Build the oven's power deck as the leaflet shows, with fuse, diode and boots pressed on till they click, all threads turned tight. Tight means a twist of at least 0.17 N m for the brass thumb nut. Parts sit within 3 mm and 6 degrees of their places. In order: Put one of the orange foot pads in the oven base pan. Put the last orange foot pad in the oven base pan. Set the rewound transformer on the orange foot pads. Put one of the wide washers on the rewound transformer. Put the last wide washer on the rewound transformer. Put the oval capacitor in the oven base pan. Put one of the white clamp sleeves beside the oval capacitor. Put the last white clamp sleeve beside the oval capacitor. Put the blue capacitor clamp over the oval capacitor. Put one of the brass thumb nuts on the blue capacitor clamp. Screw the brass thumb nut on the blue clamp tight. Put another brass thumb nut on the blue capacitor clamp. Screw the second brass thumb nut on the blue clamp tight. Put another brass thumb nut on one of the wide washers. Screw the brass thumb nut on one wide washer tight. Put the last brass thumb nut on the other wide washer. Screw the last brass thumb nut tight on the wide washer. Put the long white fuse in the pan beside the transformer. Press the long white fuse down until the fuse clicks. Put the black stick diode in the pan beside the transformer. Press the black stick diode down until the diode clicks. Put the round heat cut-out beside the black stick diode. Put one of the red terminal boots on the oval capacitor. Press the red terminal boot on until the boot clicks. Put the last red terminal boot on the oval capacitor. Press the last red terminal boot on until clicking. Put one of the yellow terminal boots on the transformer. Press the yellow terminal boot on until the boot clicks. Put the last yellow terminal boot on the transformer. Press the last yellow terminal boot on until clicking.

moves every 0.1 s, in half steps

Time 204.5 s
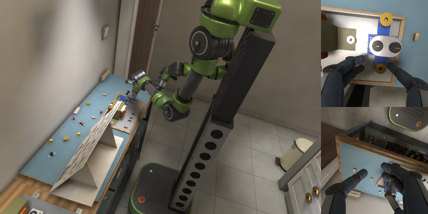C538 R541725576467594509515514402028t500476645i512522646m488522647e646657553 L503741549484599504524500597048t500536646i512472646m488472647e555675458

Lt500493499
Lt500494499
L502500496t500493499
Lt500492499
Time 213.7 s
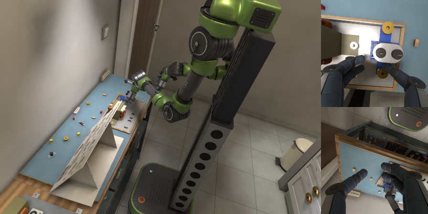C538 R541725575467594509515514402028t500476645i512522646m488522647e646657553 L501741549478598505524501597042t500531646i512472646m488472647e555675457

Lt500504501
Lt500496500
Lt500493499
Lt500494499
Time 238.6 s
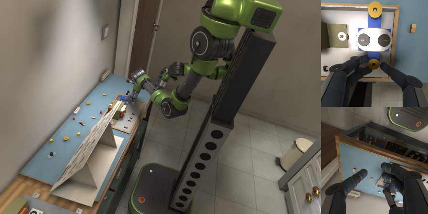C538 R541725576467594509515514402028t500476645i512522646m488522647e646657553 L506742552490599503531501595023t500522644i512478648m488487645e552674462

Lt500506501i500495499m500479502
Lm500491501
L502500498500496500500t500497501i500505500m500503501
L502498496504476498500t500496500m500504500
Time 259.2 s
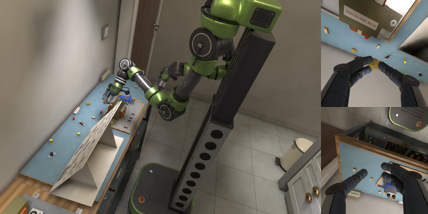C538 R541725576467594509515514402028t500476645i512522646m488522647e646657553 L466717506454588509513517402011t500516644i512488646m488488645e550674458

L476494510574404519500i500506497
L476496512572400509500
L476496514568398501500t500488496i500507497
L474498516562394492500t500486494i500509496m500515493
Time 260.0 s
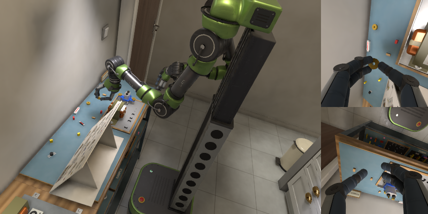C538 R541725576467594509515514402028t500476645i512522646m488522647e646657553 L457717511447585503584553492010t500515644i512488646m488488645e542673461

L472506516540394474500
L482506512530420484500
hold
Lt500490496i500508496m500513494
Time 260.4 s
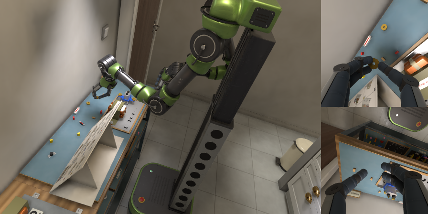C538 R541725576467594509515514402028t500476645i512522646m488522647e646657553 L454718513455589496583543534010t500515644i512488646m488488645e536671463

Lt500491497i500507497m500513495
hold
L500498498
hold
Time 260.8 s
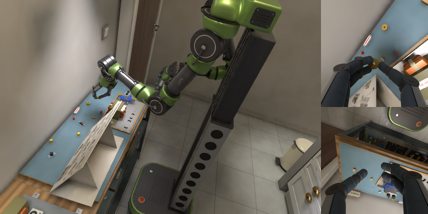C538 R541725576467594509515514402028t500476645i512522646m488522647e646657553 L454718513455589496583543536011t500516645i512488646m488488645e536671463

hold
hold
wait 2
L492502504514466500500
L484508508528432500500
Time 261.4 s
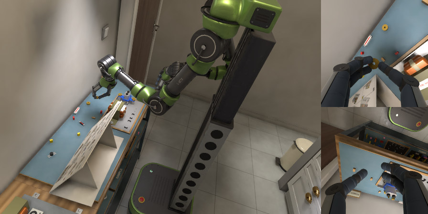C538 R541725576467594509515514402028t500476645i512522646m488522647e646657553 L453718513455589496582543538011t500516645i512488646m488488645e536671463

L478514512540404502500
L476518514544392502500
L476522516544386502500t500487495i500509496m500514494
L476526516542384502500t500485494i500510495m500515493
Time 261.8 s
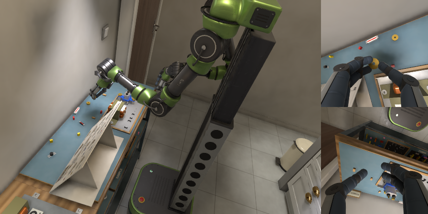C538 R541725576467594509515514402028t500476645i512522646m488522647e646657553 L449721515458590491549531581011t500516645i512488646m488488645e538672461

L478530516540384504500t500483493i500512495m500517493
L478536514538384504500
L482544514534386506500t500484493i500512494
L482552512530392506500i500513494m500517492
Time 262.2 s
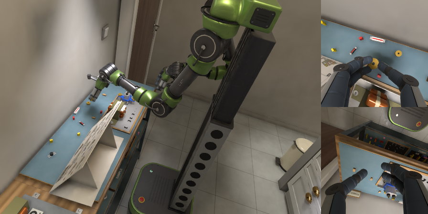C538 R541725576467594509515514402028t500476645i512522646m488522647e646657553 L446726517464592484490513599010t500515644i512488646m488487646e539672461

L486564512524402506500
L488574510518416506500
L494584508512438504500
L498588506508458504500
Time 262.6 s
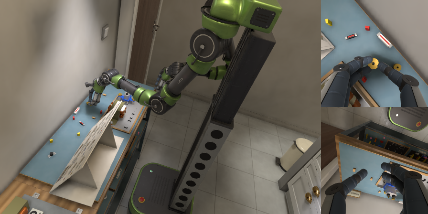C538 R541725576467594509515514402028t500476645i512522646m488522647e646657553 L444735518471593479449504586010t500515644i512488646m488487646e537671465

L500578502504478502500
L502560500
L502540498
L502526498t500488495i500512494m500515493
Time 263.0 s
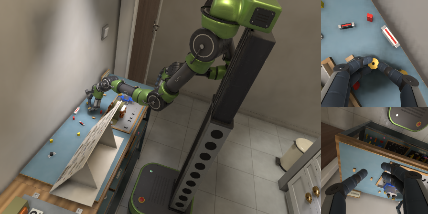C538 R541725576467594509515514402028t500476645i512522646m488522647e646657553 L443748519473593477438501578010t500515644i512488646m488487646e535669468

L502518498t500491497i500509496m500513495
L502512498
L502508498m500512495
Lt500493497i500506497m500509496
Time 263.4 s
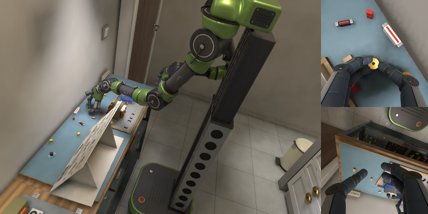C538 R541725576467594509515514402028t500476645i512522646m488522647e646657553 L443750519473593477438501578011t500515645i512488646m488488646e534669468

L502504498t500497499i500502499m500503499
Lt500501500i500499500m500499500
Lt500502500i500497500m500498500
Lt500503500i500496500m500497500
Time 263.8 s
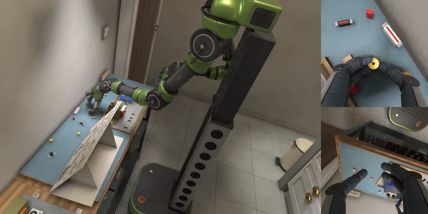C538 R541725576467594509515514402028t500476645i512522646m488522647e646657553 L443750519472593477438501578014t500517645i512487646m488486646e534669468

Lt500504500i500495501m500495501
Lt500508500i500489501m500488501
Lt500506501m500486502
Lm500485502
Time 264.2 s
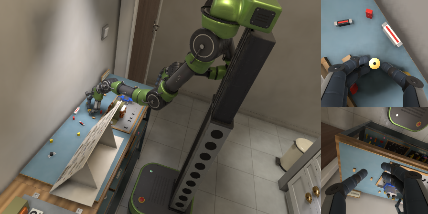C538 R541725576467594509515514402028t500476645i512522646m488522647e646657553 L443751519472593477438501578024t500523645i512480646m488483645e534669468

Li500498500m500487502
Lm500488502
Lm500489502
hold
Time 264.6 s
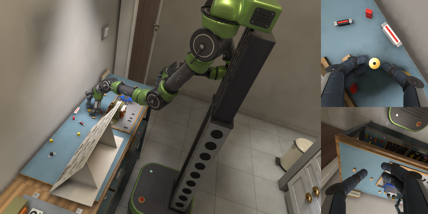C538 R541725576467594509515514402028t500476645i512522646m488522647e646657553 L443750519473593477438501578033t500525646i512476646m488474646e534669468

hold
L504496496m500492503
L504490496m500493503
L504482496
L502474496m500497501
